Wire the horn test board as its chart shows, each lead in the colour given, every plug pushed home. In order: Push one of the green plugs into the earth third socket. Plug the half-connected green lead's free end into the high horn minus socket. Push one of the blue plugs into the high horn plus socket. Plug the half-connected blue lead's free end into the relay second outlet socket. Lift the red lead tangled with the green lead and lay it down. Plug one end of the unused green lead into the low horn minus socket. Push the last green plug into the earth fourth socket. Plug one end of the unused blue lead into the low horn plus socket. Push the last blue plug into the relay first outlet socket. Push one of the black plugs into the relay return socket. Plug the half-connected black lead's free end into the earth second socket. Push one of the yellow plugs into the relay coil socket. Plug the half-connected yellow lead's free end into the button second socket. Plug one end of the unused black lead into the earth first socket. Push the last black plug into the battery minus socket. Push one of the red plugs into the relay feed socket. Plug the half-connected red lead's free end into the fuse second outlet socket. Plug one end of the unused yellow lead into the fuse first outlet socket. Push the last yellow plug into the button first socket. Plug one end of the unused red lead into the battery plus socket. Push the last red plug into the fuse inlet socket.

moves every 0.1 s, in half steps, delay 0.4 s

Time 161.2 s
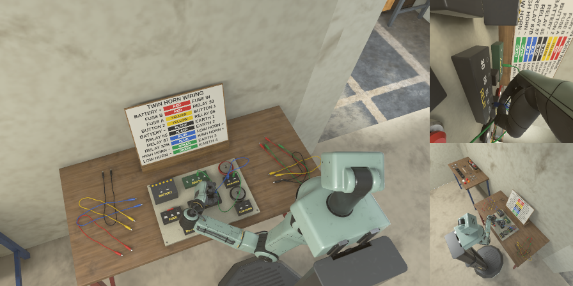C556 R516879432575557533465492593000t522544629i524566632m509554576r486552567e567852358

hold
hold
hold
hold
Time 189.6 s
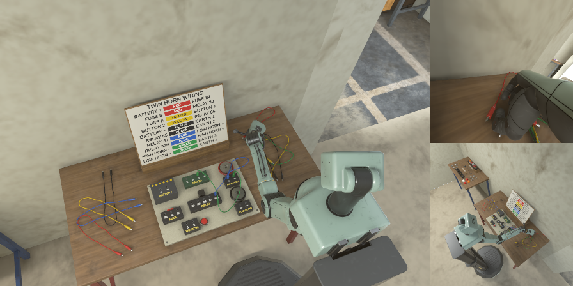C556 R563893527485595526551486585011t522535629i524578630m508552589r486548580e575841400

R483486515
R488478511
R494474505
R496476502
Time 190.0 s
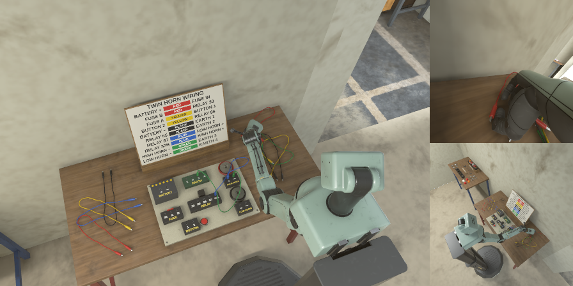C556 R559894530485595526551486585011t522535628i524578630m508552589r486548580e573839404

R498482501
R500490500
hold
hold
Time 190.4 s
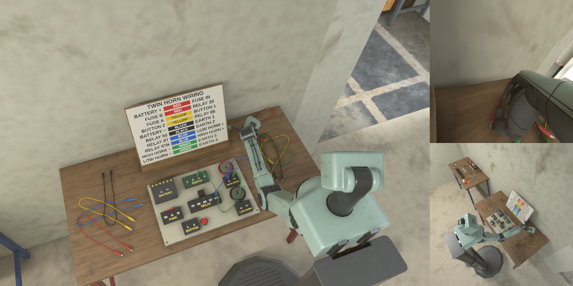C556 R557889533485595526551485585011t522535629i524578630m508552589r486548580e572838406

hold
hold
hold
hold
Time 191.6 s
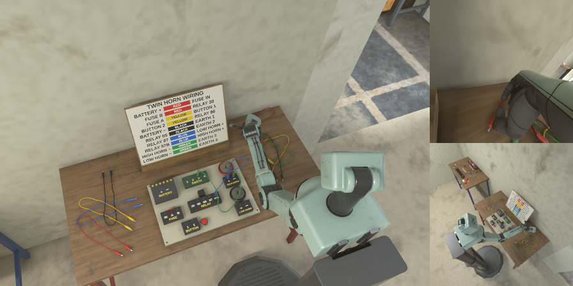C556 R557887534479595522540487591009t522536628i524577630m508552589r486549579e576837408

R512494494495454507500m500500501
R517492480493450508500
R522490468493446508500
R527492457492446506500
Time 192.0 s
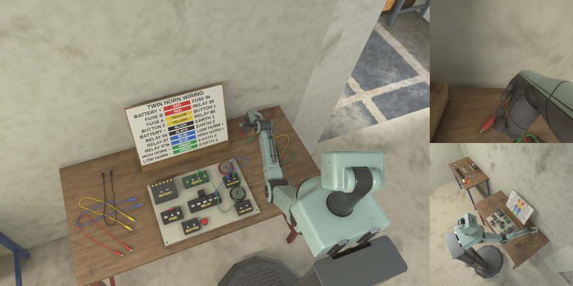C556 R557886536470595510508492599008t522537629i524576630m508553589r486548580e582832415

R528498449489450506500
R523504452491456505500
R517508464493466504500
R512514476494480501500
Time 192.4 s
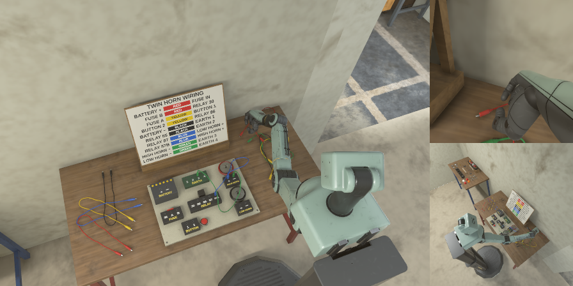C556 R561884531465593493471496595009t522536629i524576631m508553590r486549580e590826422

R506518486496490500500
R501516493
R502510499500498500500
R500506500
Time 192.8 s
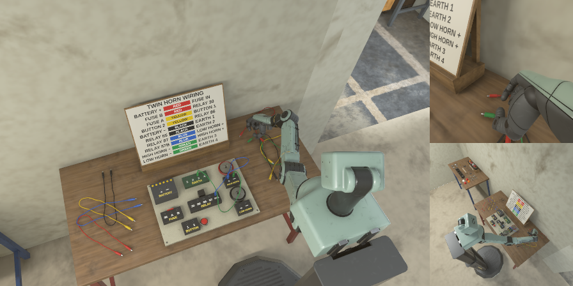C556 R566886521466592479445499583009t522536629i524576631m508553590r486549580e595820427

hold
hold
R496504497
R493510495
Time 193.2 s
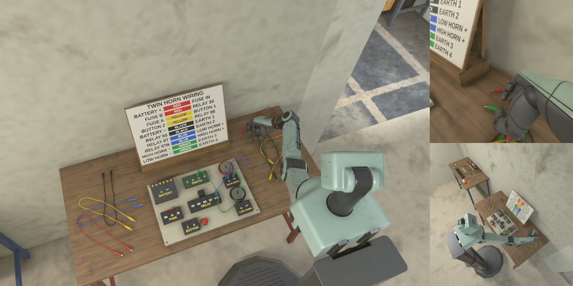C556 R567889520467591477442500581009t522536629i524576631m508553590r486549580e595818429

R489516492
R486522491
R490524494
R494520497
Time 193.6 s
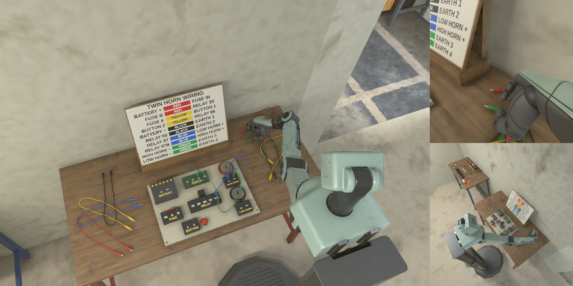C556 R566889519467591476442500581009t522536629i524576631m508553590r486549580e595819428

R497514499
R499510498500498500500
R500506500
hold
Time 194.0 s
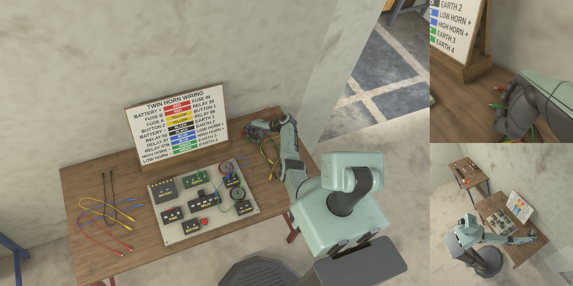C556 R564894518467591476442500581009t522536629i524576631m508553590r486549580e594819428

hold
Rt499501501i500498500
Rt499505500i500495500
hold
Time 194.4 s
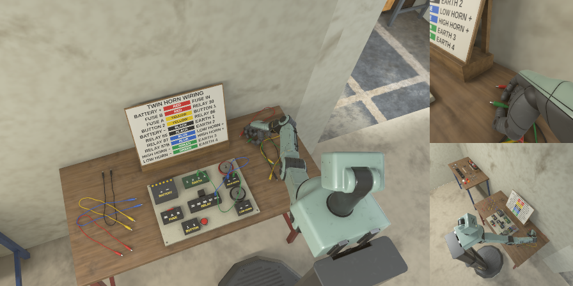C556 R564895518467591476441500581009t523536628i524576631m508553590r486549580e594818429

Rt499503500i500495500
R500504500i500495500
hold
Rt499502500i500495500
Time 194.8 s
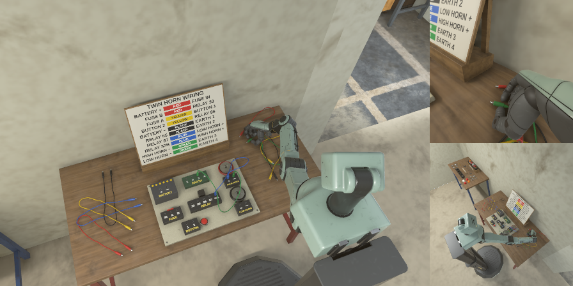C556 R564895518467591476441500581004t523540628i524572630m508553590r486549580e594818429

Rt499503500i500495500
Rt499504501i500500501
Rt500501500i501498499r500500499
Rt500504499i501496498m500500497r500500497
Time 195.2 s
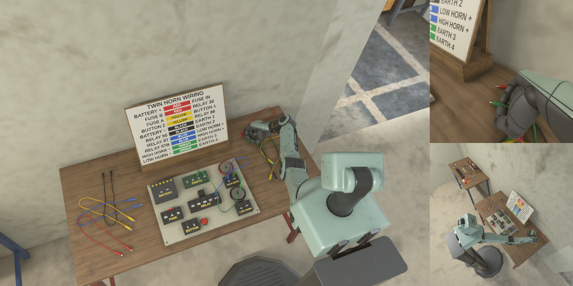C556 R564895518467591476441500581000t523541628i525567631m508553590r486549580e594818429

Rt500506497i501493496m500499496r500500496
Rm500500496
R500502500m500500496r500500497
R500498500m500500496r500500497
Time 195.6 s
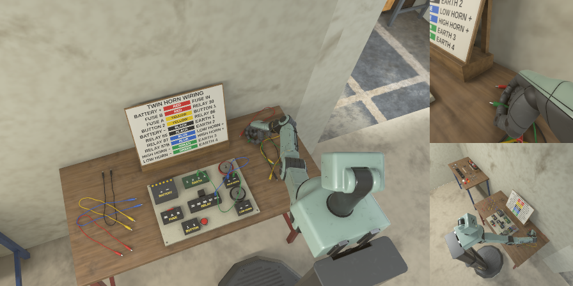C556 R564895518467591476441500581000t523542628i525566631m508553589r486549579e594818429

R500492500m500500496r500500497
R500484500t500505498i501495498m500500496r500501497
R499478498t500503499i500497499m500500496r500501497
R499474498t500502499m500501497r500501497
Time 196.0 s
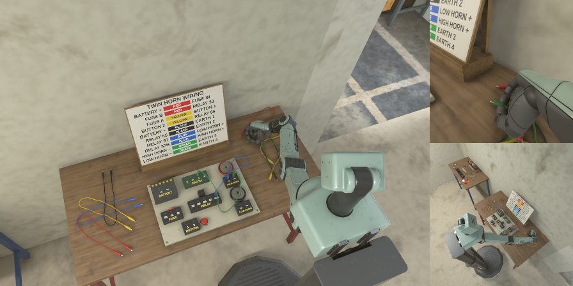C556 R564895518467591476441500581000t523542628i525565630m508552583r486549574e594819429

R500470500m500501500r500501499
R501470502
R500476500m500500502r500500501
R499484498
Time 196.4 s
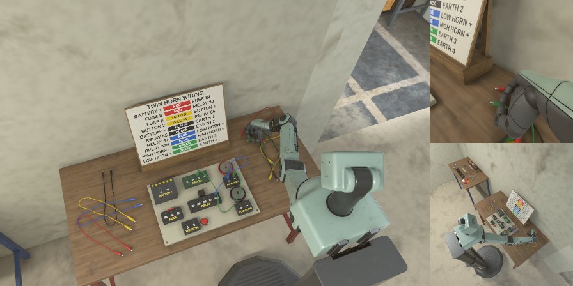C556 R564891518467591476441500581000t522542629i525566631m508553578r486550571e594821426

R499492498
hold
hold
hold
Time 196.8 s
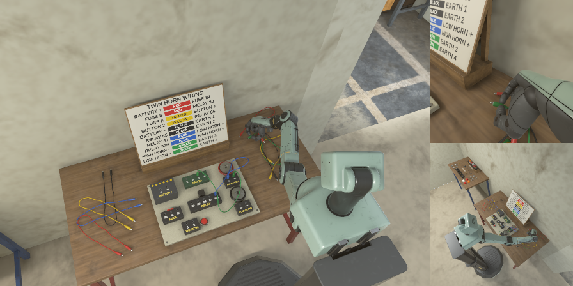C556 R564885518467591476441500581000t522542629i525565631m508553580r486550571e593822425

hold
R504492498497502504500t501504498i501496498
R508484494494502510500m500500498r500501499
R514472488488502520500t501505498r500501498
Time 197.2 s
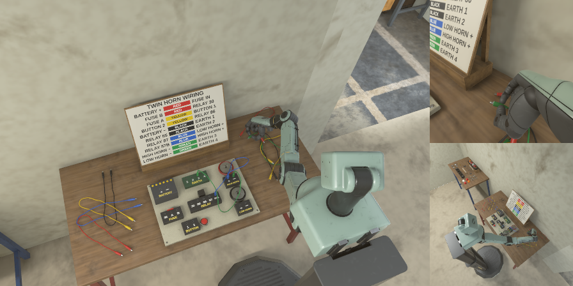C556 R564885518467591476441500581000t522542629i525565631m508553580r486550571e593822425

R519460484483504529500i501496498m500501497r500501498
R523448479479506538500t501506498i501495498r500500498
R526442475477506543500
R527438475478504545500i501494497m500500499r500500499
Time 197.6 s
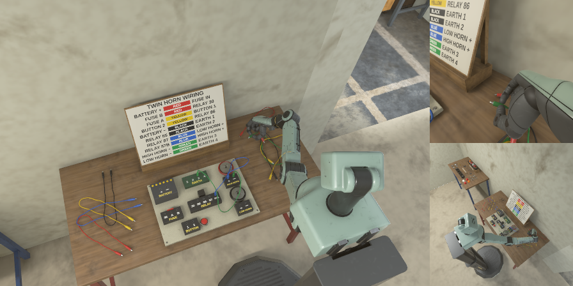C556 R565882516460587472442499582000t523542628i525565631m508553579r486551570e596821426

R527434475478504545500t501507496i501493496
R528430472480504544500t501508496i501492496
R528430472483502545500t501509495i501492495
R528428472485500546500t501510495i502491495
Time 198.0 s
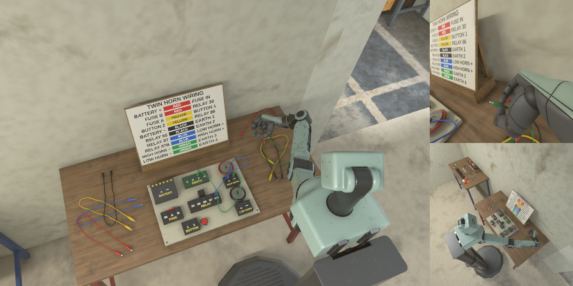C556 R569869511435566462447496584000t523542629i525565631m508554577r486551568e604817428

R526424473485500546500i502491495
R526424473485498544500
R526426473487498545500
R526426473487498545500
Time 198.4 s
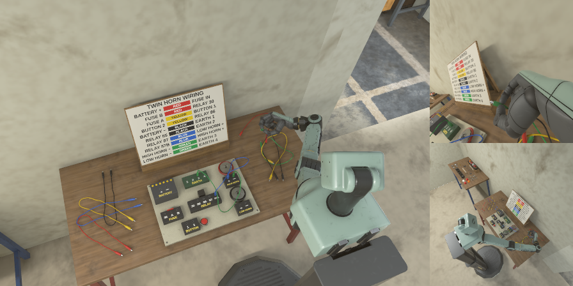C556 R575852505417536457451489586000t523543628i525565631m508554576r486551568e611816427

R526424471487496545500
R525422474489496540500
R521422476492496533500
R519420476495498525500
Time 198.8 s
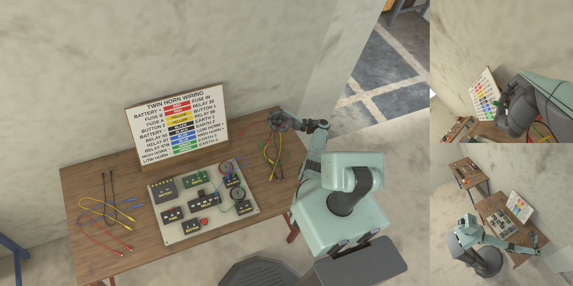C556 R581834499411503455455482588000t523543629i526565631m508554576r486551568e614819423

R518418479494498519500
R518416482496498513500
R516416483498500510500
R516418483499500507500
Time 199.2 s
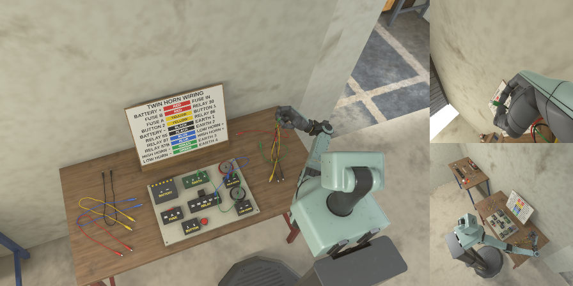C556 R586815494414479453458477588000t523543629i526565631m508554576r486551568e613825417

R518418482497500508500
R518416482497500508500
R518416482499500507500
R516416483499500507500
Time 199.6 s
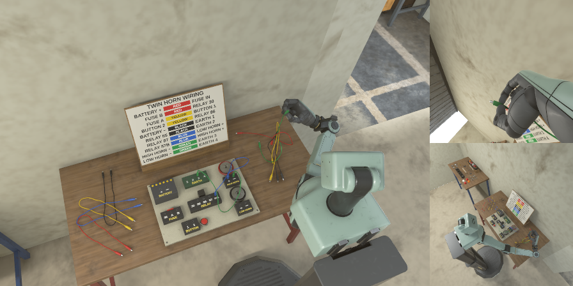C556 R590796490416472453459475588000t523543629i526565631m508554576r486551568e613829413

R516418483497500508500
R514418484499500507500
R513416486498500505500
R511414490
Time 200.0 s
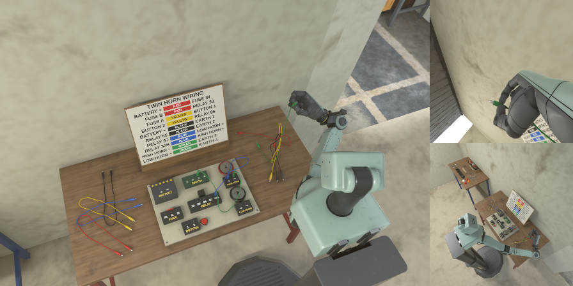C556 R595778486417467454461475588000t523543629i526565631m508554576r486551568e614829412

R509414491
R505414493498500501500
R503414494496502502500
R503412494
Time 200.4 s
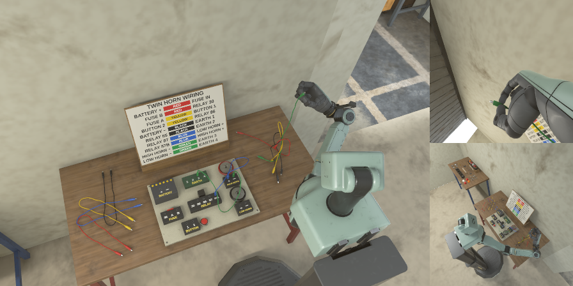C556 R598759483419464454462474589000t523543628i526565631m508554576r486551568e617827413

R504412491498500501500
R504414491497500499500
R505414493
R503414494497502499500
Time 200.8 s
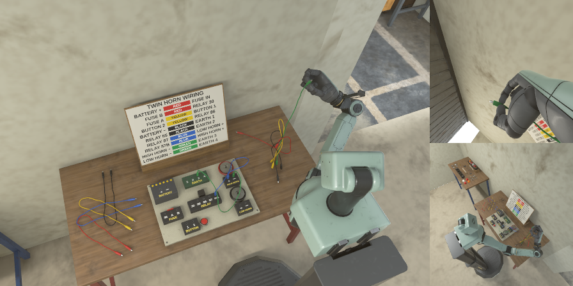C556 R599740482418463455462475589000t523543629i526565631m508554576r486551568e621821418

R503416494496502500500
R503424494
R502436495
R501456497498500501500t502509496i500492496r500501499
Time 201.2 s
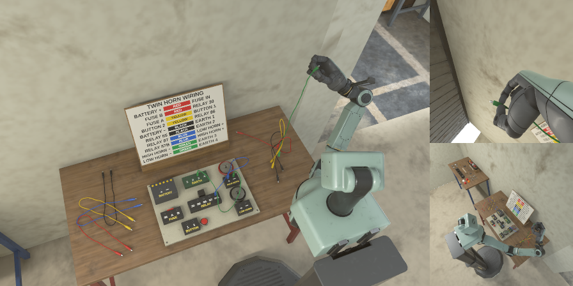C556 R600721480418464456462477590000t523543629i526565631m508554576r486551568e625812424

R502472499t502506497i500495497m500500499
Rt502505498i500496498
R500496500
hold
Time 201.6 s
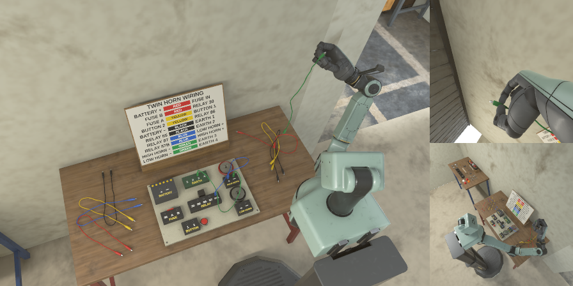C556 R600707479418463457463479590000t523543629i526565631m508554576r486552568e629804428

Rt500505498m500500501
hold
hold
hold
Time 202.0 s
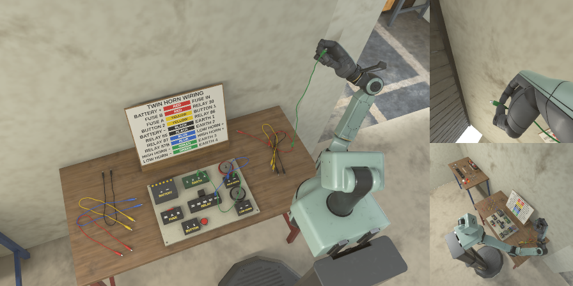C556 R601705479418462457463479590000t524542629i525565631m508554575r486552567e629803428

hold
hold
hold
hold
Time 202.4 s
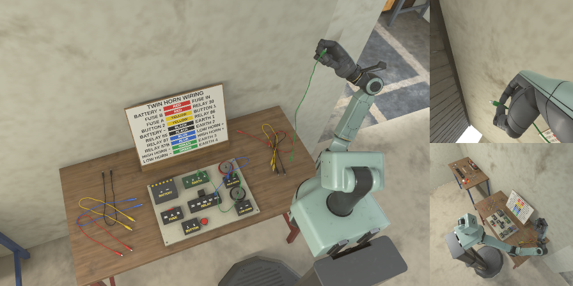C556 R600705479418462457463479590000t524542629i525565631m508554576r486552567e629803428

hold
hold
hold
hold
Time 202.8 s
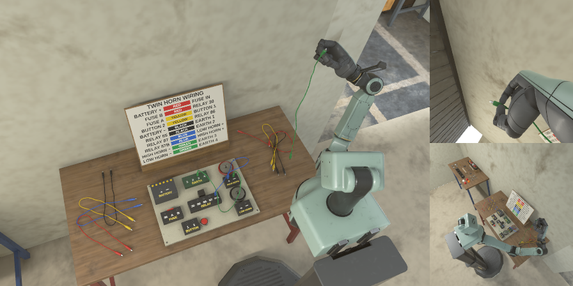C556 R600705479418462457463479590000t523542629i525565631m508554576r486552567e629803428

hold
hold
hold
hold
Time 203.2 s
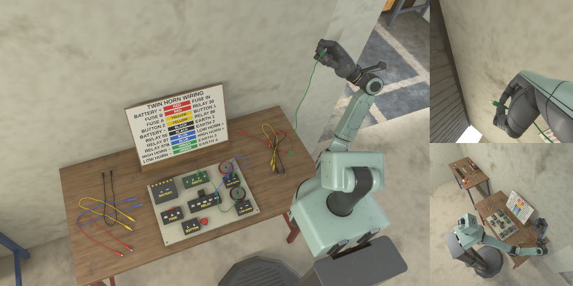C556 R600705479418462457463479590000t523542629i525565631m508554576r486552567e629803428

hold
hold
hold
hold
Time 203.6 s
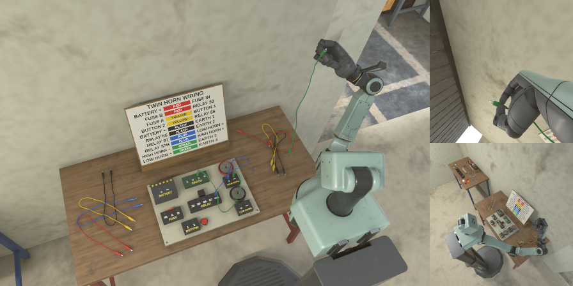C556 R600705479418462457463479590000t523542629i525565631m508554576r486552567e629803428

hold
hold
hold
hold
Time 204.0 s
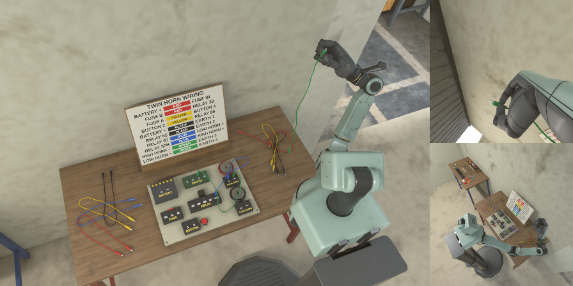C556 R600705479418462457463479590000t523542629i525565631m508554576r486552567e629803428

hold
hold
hold
hold
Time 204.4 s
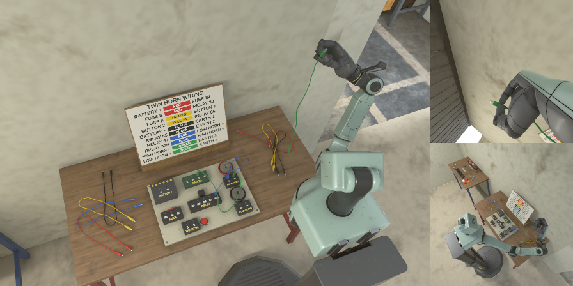C556 R600705479418462457463479590000t523542629i525565631m508554576r486552567e629803428

hold
hold
hold
hold
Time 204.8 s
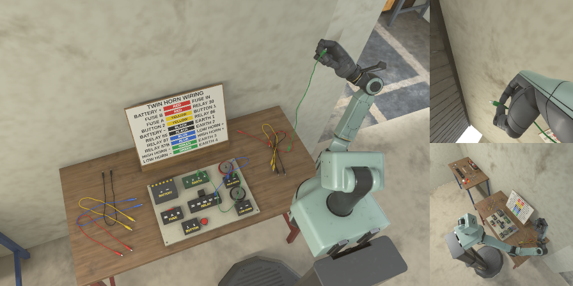C556 R600705479418462457463479590000t523542629i525565631m508554576r486552567e629803428

hold
hold
hold
hold
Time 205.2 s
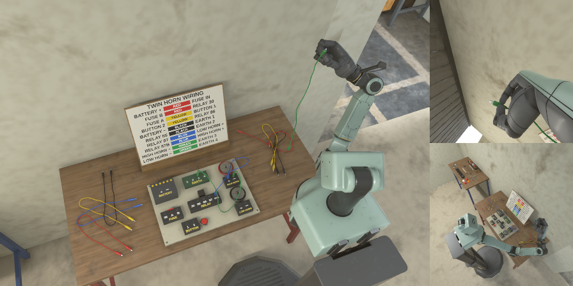C556 R600705479418462457463479590000t523542629i525565631m508554576r486552567e629803428

hold
hold
hold
hold
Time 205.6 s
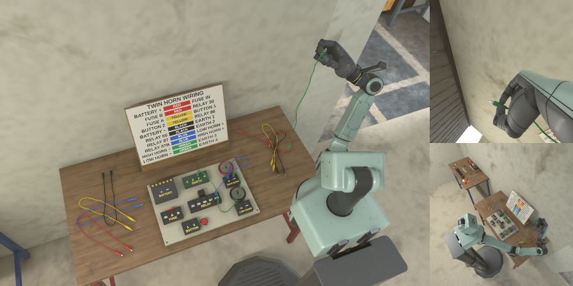C556 R600705479418462457463479590000t523542629i525565631m508554576r486552567e629803428

hold
hold
hold
hold
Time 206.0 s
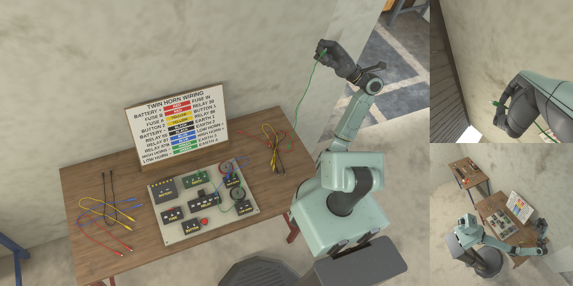C556 R600705479418462457463479590000t523542629i525565631m508554576r486552567e629803428

hold
hold
hold
hold
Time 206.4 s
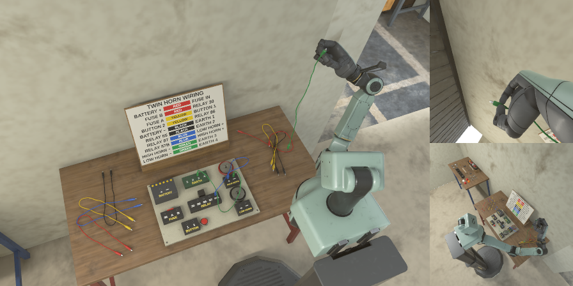C556 R600705479418462457463479590000t523542629i525565631m508554576r486552567e629803428

hold
hold
hold
hold
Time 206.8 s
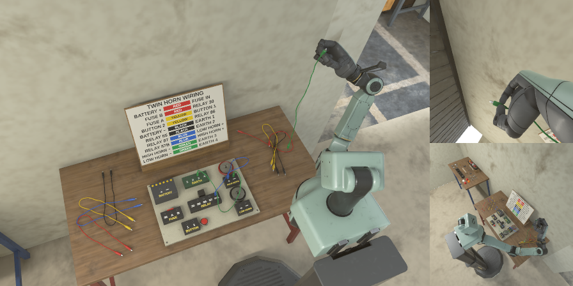C556 R600705479418462457463479590000t523542629i525565631m508554576r486552567e629803428

B494500500
B482500500
B468500500
B457500500
B453500500
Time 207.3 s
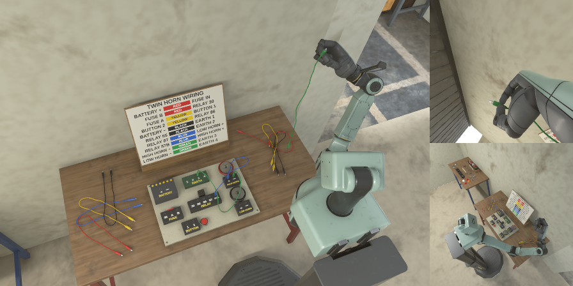C556 R601705479418462457463479590000t523542629i525565631m508554576r486552567e629803427

R501498493t499504498 B455500500
B462500500
B473500500
B488500500
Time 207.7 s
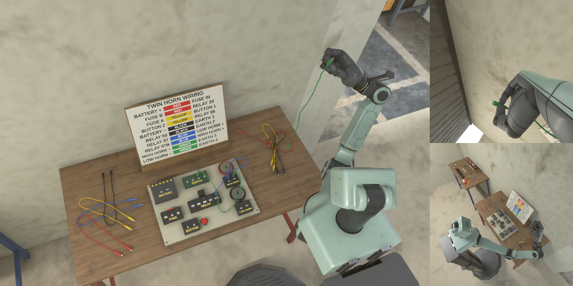C556 R607705462418462457463479590000t523542629i525565631m508554576r486552567e635803411

hold
hold
hold
hold
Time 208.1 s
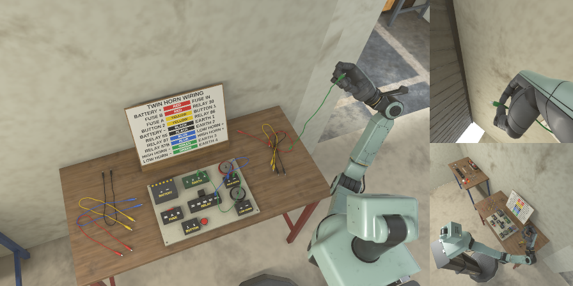C556 R611705449418462457463479590000t522542629i525565631m508554576r486552567e639803400

hold
hold
hold
hold
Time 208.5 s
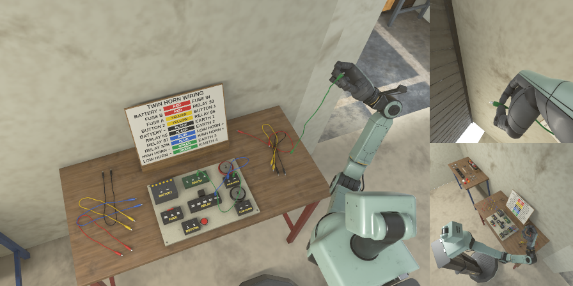C556 R610705451418462457463479590000t522542629i525565631m508554576r486552567e638803400

hold
hold
hold
hold
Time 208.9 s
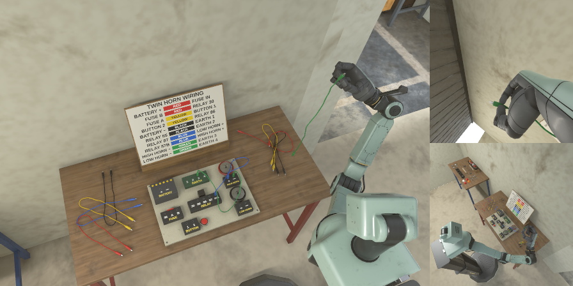C556 R610705451418462457463479590000t522542629i525565631m508554576r486552567e639803400

hold
hold
hold
hold
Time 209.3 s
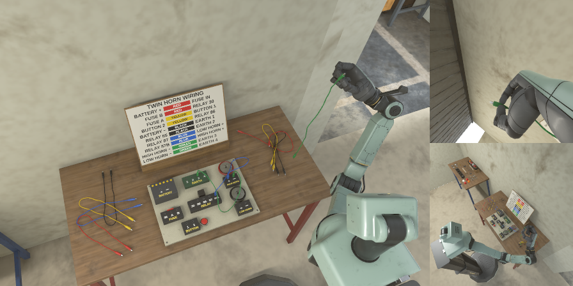C556 R610705451418462457463479590000t522542629i525565631m508554576r486552567e639803400

R490502507
R479506520501500497500
R460512536504502495500
R445514546506502495500
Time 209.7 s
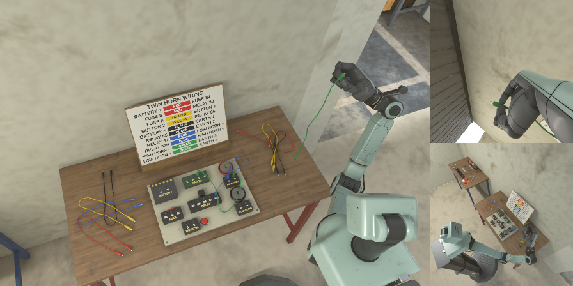C556 R610705451418462457463479590000t522542629i525565631m508554576r486552567e639803400

R434516555507502492500t501505498i501495497
R428518562507504492500t501506497i501494496
R428520565507506492500t501507497i501493496
R428520565507504492500t501508497
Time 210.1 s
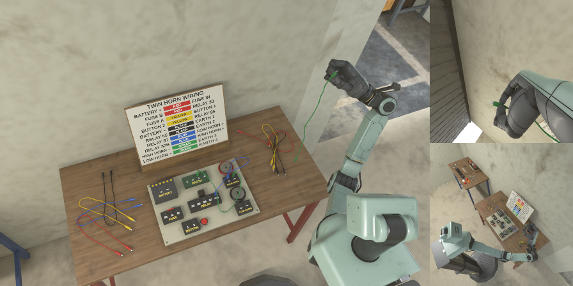C556 R602708458417466457463478590000t522542629i525565631m508554576r486552567e634802404

R428520562507504492500t501509496i502492495
R428520562506506490500t501510496i502491495
R428520565506506490500
R429520564507506492500
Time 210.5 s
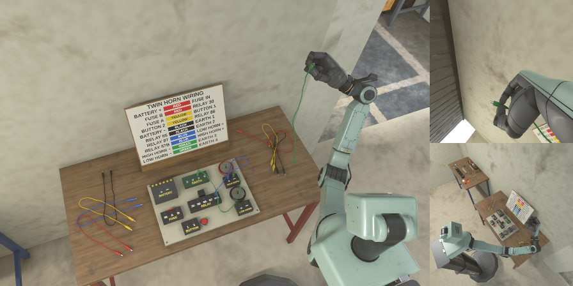C556 R586712472414473457463474589000t523542629i525565631m508554576r486552567e624798410

R435522556507506492500
R444526549506506490500
R461532538504504491500
R474538527505504493500
